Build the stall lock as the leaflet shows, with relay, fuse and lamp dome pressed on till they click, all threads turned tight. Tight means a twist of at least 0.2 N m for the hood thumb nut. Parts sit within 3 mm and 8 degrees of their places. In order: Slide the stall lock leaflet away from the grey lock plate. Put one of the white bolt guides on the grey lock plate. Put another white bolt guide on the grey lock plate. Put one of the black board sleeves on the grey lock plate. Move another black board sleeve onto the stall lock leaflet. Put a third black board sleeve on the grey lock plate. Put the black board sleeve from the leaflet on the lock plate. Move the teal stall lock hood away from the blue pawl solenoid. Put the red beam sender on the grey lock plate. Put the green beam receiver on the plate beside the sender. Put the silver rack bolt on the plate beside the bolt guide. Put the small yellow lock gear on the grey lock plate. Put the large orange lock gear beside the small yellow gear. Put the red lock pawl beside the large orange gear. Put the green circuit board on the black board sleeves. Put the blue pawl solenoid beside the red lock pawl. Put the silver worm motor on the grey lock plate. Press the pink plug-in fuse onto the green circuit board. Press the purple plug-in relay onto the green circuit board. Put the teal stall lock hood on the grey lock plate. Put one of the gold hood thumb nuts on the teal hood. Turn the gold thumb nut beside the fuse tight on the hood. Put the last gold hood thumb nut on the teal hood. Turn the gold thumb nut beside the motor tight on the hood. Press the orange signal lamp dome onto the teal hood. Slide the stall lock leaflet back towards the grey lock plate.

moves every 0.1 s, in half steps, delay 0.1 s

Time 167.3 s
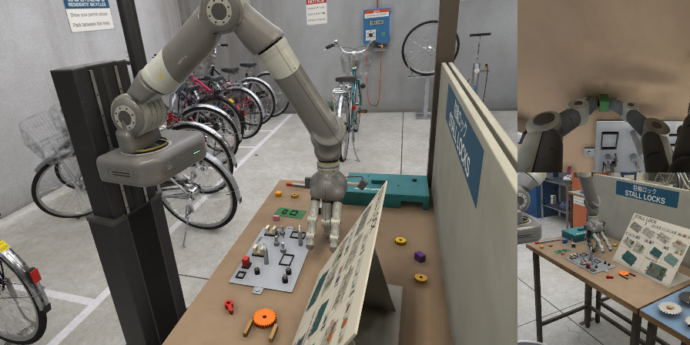C521 R538637483498600493467493406014t500479676i530621660m500516678r470621659e483487491

R498486501i500492506r500492506
R497460502i500492506r500492505
R488440496499494503500i500492505r500492505
R472436482498484504500i500492505r500492505
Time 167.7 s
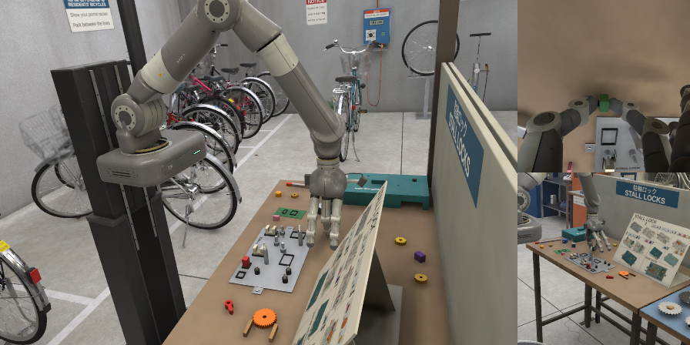C521 R538635483498600493467493406014t500479676i530613666m500516678r470613666e481484491

R455446460497470502500t500506498i500494504r500493504
R437462436493452500500i500493504r500493504
R427472424492440495500i500495503r500493504
R428478425495436492500i500498501r500494503
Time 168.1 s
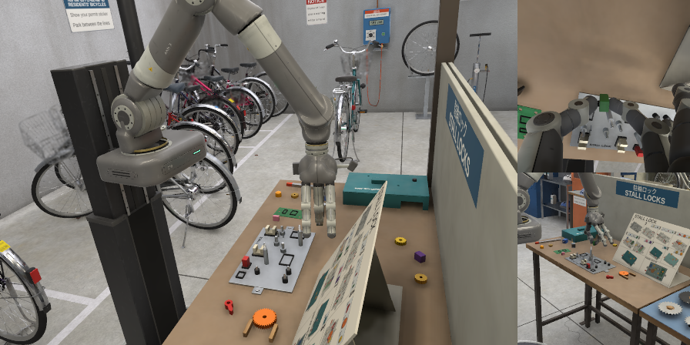C521 R528622475499599489490489401014t500479676i530604672m500516678r470603672e469474489

R430484429496438491500i500498501r500494503
R436494434502446492500
R441502438505456492500e441492450
R442508440506460494500e448498453
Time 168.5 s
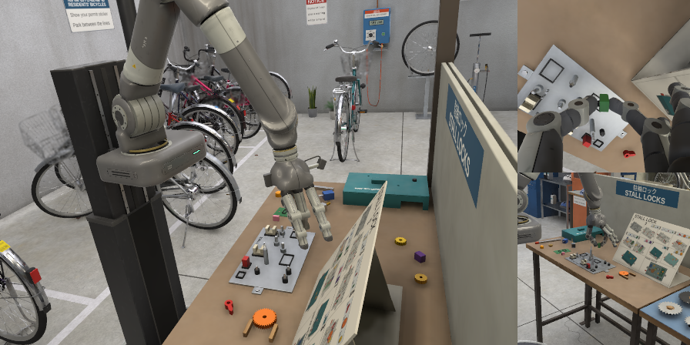C521 R513618459511599489535486407014t500479676i530600674m500516678r470596675e453467480

R439514446505458497500e446506442
R436518449505458497500e443512434
R432518458505456497500e438512440
R433512477505450497500e431510449
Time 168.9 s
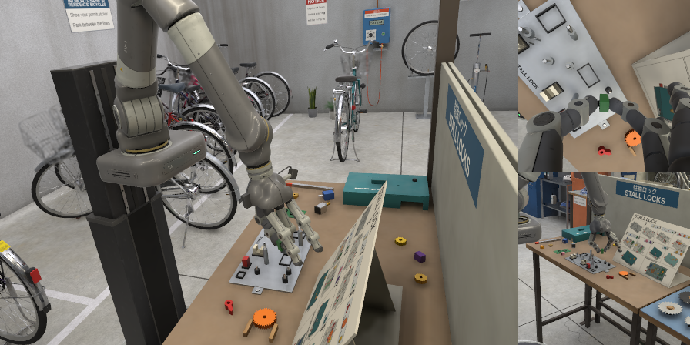C521 R500621447517599498561488422014t500479676i530600675m500516678r470595676e441468468

R430508488504444495500e428510456
R426518496501448494500e433512460
R422536505495454492500e440516463
R434544512492468491500e462518470
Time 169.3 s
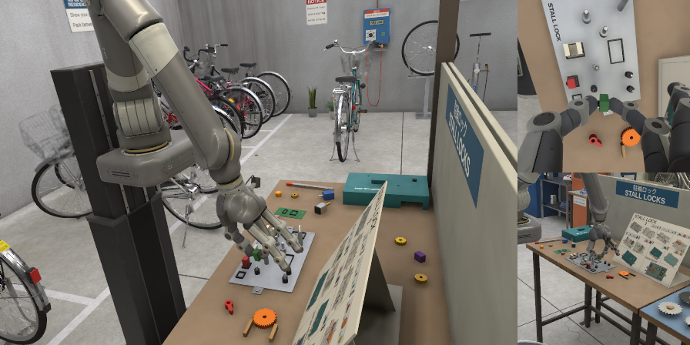C521 R485624444520598507586486451014t500479676i530600675m500516678r470595676e426471458

R458544516490486492500e494516480
R479532511491498494500e512510490
R493514504e512504497
Re507500500
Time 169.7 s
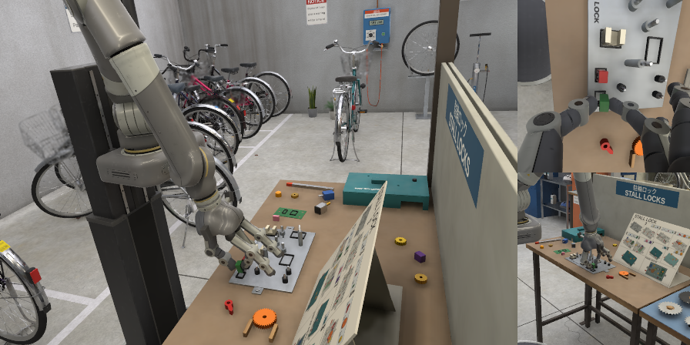C521 R474633446525597504591478465014t500479676i530600675m500516678r470595676e422474452

R500500500500500500500
hold
hold
R500502500501500502500
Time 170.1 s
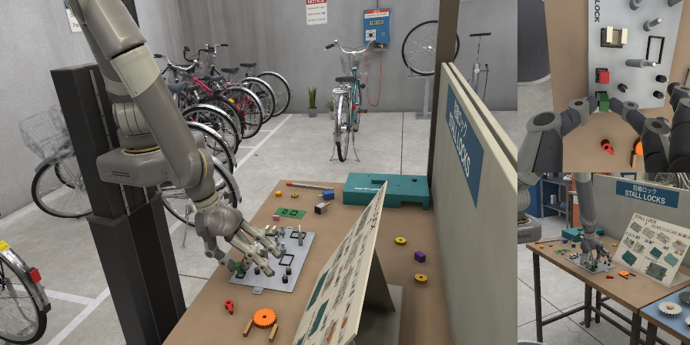C521 R474633446526597504591477465014t500479676i530600675m500516678r470595676e422474452

R500504500502502503500
R500506500
hold
R497502499
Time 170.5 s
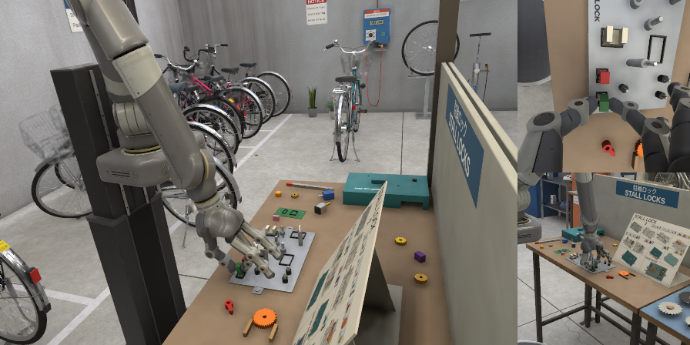C521 R474634446524597504591479464014t500479676i530600675m500516678r470595676e424475452

R496502498498500501500
R496502498499500503500
R500502500499500506500
R503504501496498512500
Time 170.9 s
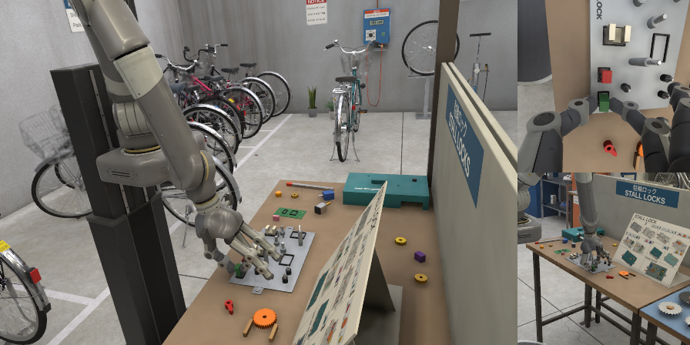C521 R474635446523597504591480464014t500479676i530600675m500516678r470595676e425475452

R504504502495498518500
R507504503493500519500
R507502503495500518500
R506500501495500515500e558496539
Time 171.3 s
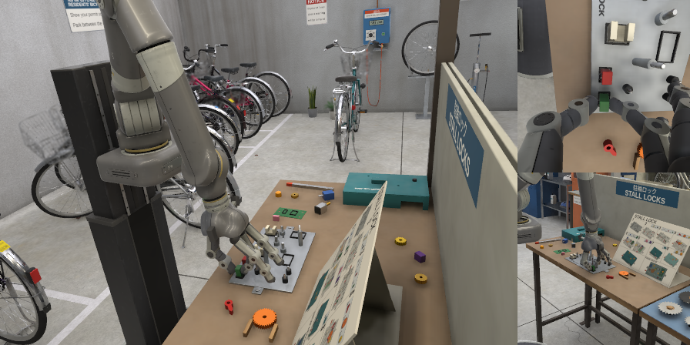C521 R474636446513599501593488466014t500479676i530600675m500516678r470595676e438473458

R504500500497500509500
hold
hold
R500500500
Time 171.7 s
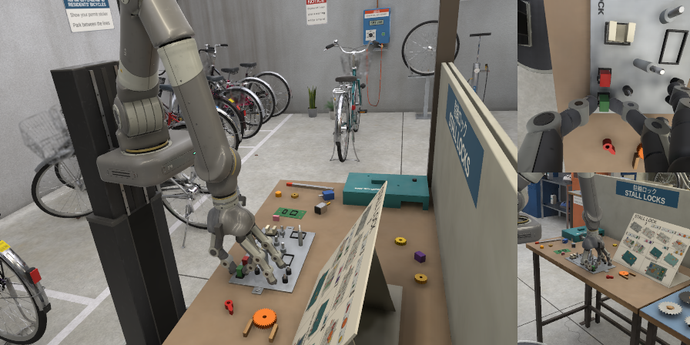C521 R475636446505600499594494466014t500479676i530600675m500516678r470595676e446473464

hold
hold
hold
Rt500503499m500496499
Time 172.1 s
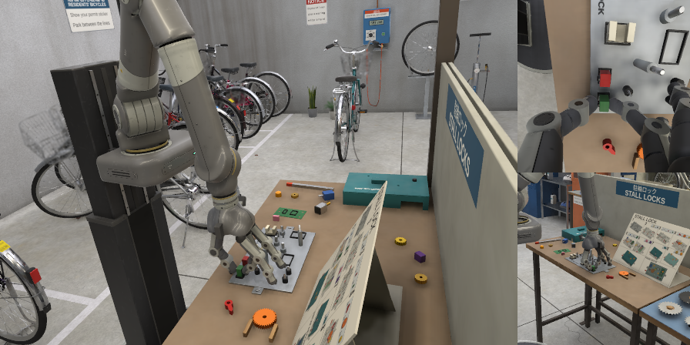C521 R475636446506600499594494466014t500479676i530600675m500516678r470595676e446473464

Rt500499500m500499500
Rt500498500m500501500
Rt500497500m500503500
Rt500496500m500504500
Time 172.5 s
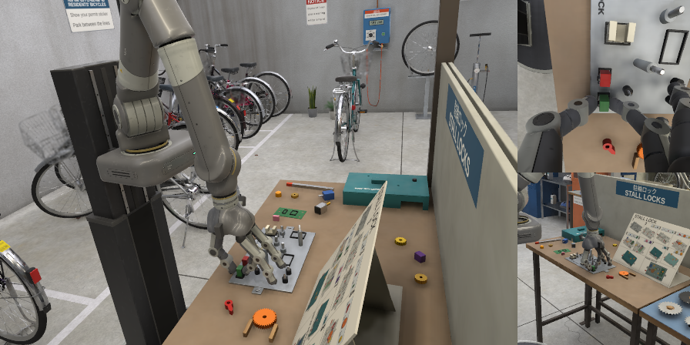C521 R475636446506600499594494466016t500478676i530600675m500517678r470595676e446473464

hold
Rt500499500i500509495m500504500r500511495
Ri500515491r500520489
Ri500515491r500520488
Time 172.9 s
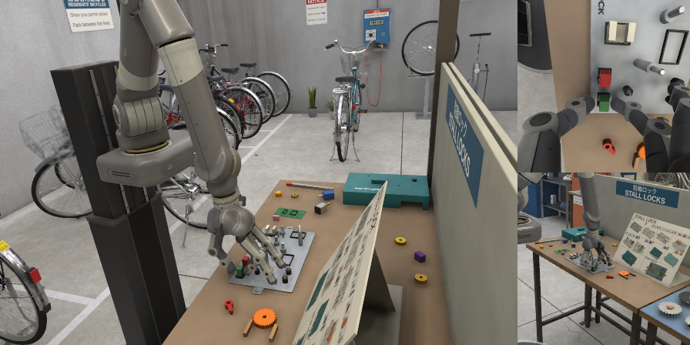C521 R475636446506600499594494466023t500475676i530601674m500521678r470597675e446473464

R498498501i500511492r500516489
R498494501i500506495r500512491
R500488500i500505496r500508493
R500476500500500504500i500505496
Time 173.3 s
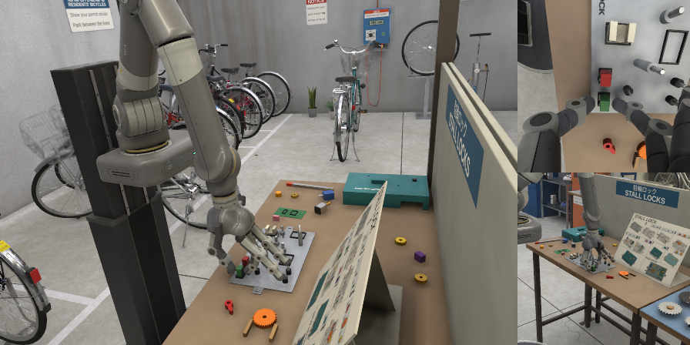C521 R475636446506600499594494466025t500475676i530615665m500523678r470618663e445472464

R501460502502500511500i500505496r500501499
R503462501504500509500i500505496r500505496
R502482499i500505495r500505496
Ri500505496
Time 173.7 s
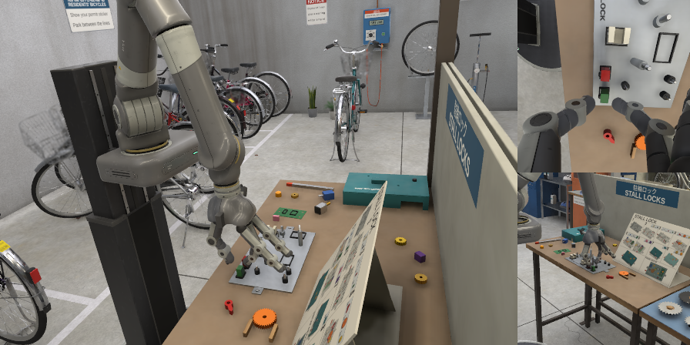C521 R475629446501600499594499466025t500475676i530620662m500523678r470620661e443468468

R500500500i500505496
hold
Rt500497502m500503501
Rt500481506m500519505r500502498
